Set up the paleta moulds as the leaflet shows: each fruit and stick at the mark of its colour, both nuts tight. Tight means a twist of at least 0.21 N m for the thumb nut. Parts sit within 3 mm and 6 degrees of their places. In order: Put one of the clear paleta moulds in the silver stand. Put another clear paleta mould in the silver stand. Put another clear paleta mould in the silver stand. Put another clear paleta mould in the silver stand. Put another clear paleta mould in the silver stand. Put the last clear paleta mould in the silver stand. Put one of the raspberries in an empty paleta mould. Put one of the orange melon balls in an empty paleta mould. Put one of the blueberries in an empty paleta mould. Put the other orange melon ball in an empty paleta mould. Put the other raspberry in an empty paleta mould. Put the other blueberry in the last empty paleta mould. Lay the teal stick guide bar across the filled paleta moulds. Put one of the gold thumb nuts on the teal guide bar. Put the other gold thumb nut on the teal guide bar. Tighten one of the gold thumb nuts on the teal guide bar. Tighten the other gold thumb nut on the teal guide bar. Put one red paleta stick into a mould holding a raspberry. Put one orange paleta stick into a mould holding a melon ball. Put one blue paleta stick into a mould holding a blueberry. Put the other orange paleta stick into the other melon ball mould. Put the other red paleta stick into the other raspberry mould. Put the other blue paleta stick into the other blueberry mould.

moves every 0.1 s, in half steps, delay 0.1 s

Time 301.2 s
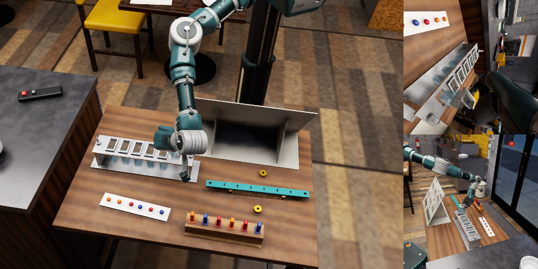C549 R481728448519573566402512515016t515525624i515569625m507545563r490543556l478542550e491652488

R513502502501500515500
R515504501501500515500t502510498
R513504502501500515500
R510506499501500510500
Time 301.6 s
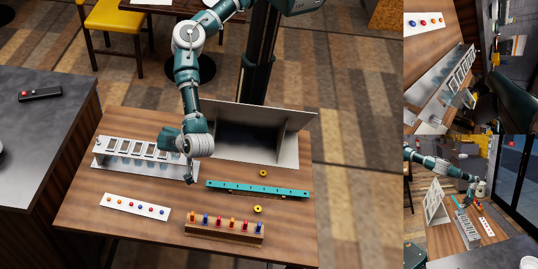C549 R483729448512574566401502515016t515525624i515569625m507545563r490543556l478542550e494654486

R508508497500500506500
R503506503498500505500
R503506509494500502500
R503506514492500501500
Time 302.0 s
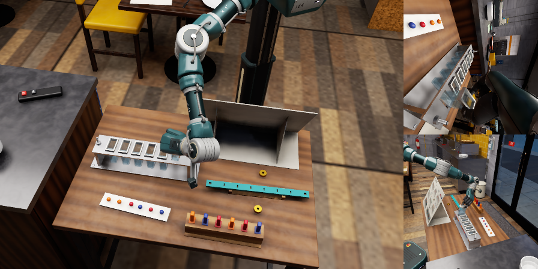C549 R484731447508575566401497515016t516525624i515568625m507545563r490543556l478542550e495655486

R503506514490500501500
hold
R502500506
hold
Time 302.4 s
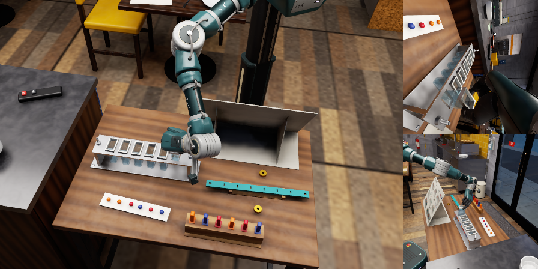C549 R484732449507578562401497515016t516525624i515568625m507545563r490543556l478542550e493654487

hold
R503504508494500500500
R502512512488500502500
R501516515486500503500
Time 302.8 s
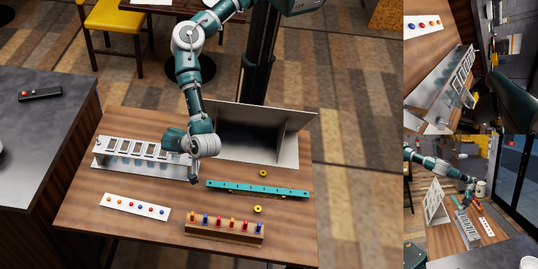C549 R484733449507580560401498515016t516525624i515568625m507545563r490543556l478542550e491654489

R503516514485500501500
R503514514484500502500
R503516514486500503500
R502524512490500501500
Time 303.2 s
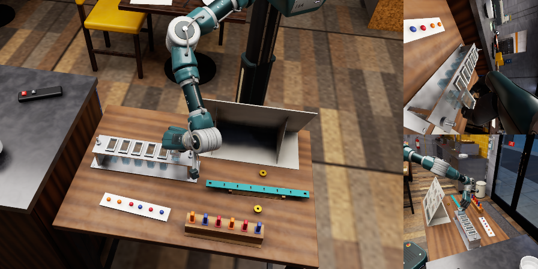C549 R484736450506585553401498515016t516525624i515568625m507545563r490543556l478542550e488652491

R502532506
R501538504
R501536502
R501522504
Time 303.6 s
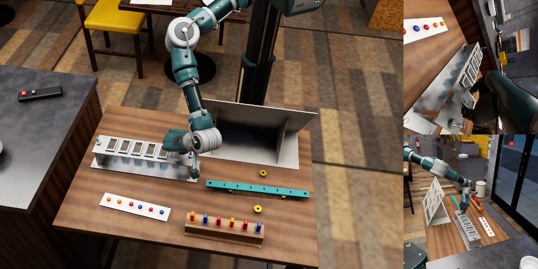C549 R485743451506587549401498515016t516525624i515568625m507545563r490543556l478542550e489654491

hold
R501500504
hold
Rt501508498i501492498
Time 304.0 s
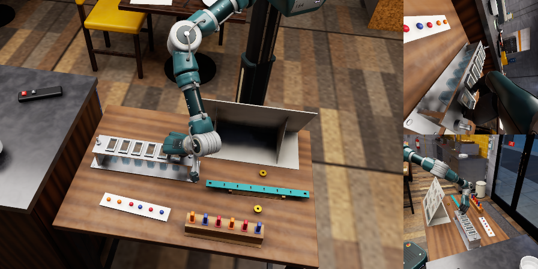C549 R484746451506587549401498516016t515525624i515569625m507545563r490543556l478542550e490656491

R503500503t500503500i500497500
Rt500499500i500501500
R506498504i500501500
R508494504t501498500i500501500
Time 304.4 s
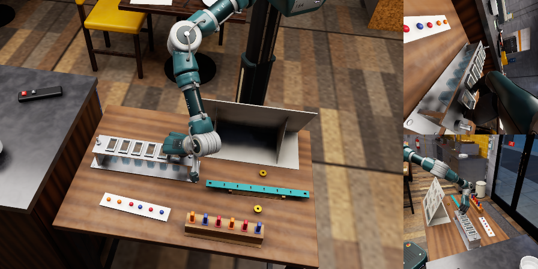C549 R484746451506587549401498516018t514525624i515570625m507545563r490543556l478542550e490656491

R505472502t501497500i500502500
R503446501t500497500i500502500
R501420502t500498500
R499408504t500498500m500499505r500498504l500498504
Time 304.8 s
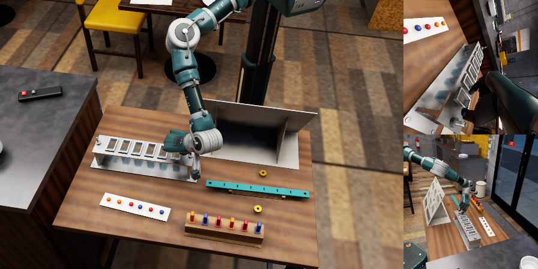C549 R485739451506587549401498515022t515522624i515573625m507545563r490543556l478542550e487651493

R498416505m500498507r500499503l500499503
R498438505m500498507r500498507l501498505
R501466504m500500506r500499504
Rm500501504r500500504l500500502
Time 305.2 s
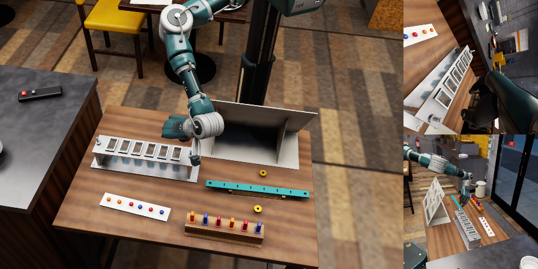C549 R484724451506587548401498515022t515521624i515573625m507542570r490541561l479540555e483645496

Rm500501503r500500502l500500502
Rr500500502l500499502
Rr500500502l501499503
Rr500500502 B500497498
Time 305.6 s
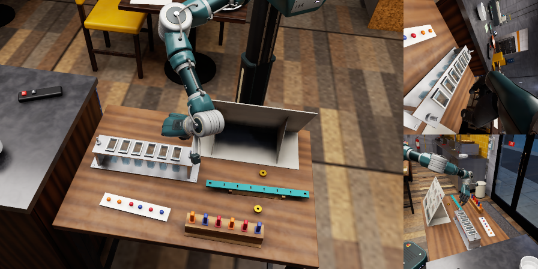C549 R485723451506587549401498515023t515520624i515573625m507543574r490541565l479539558e483645496

Rr500499501 B500491495
R499500503 B500484491
B500477487
B500472483
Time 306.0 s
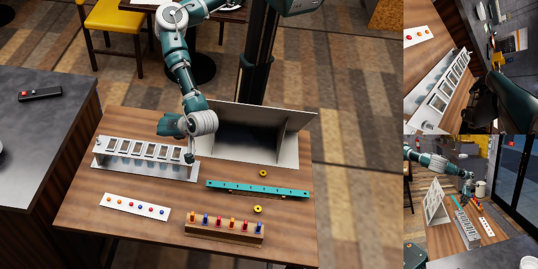C549 R479723451506587549401498517023t515520624i515573625m507543574r490540566l479539559e479645496

B500466480
B500462478
B500458476
B500456474
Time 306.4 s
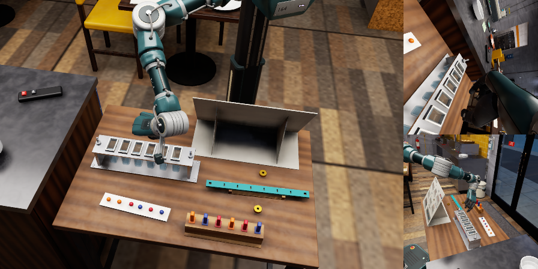C549 R459723451509587548403498523023t515520624i515573625m507543574r490540566l479539559e463645496

B500454473
B500453473
B500453473
B500454473
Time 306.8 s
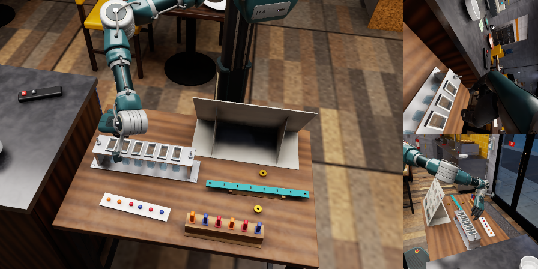C549 R433723453513587547405498530023t515520624i515573625m507543574r490540566l479539559e441645497

B500457474
B500460477
B500464479
B500468482
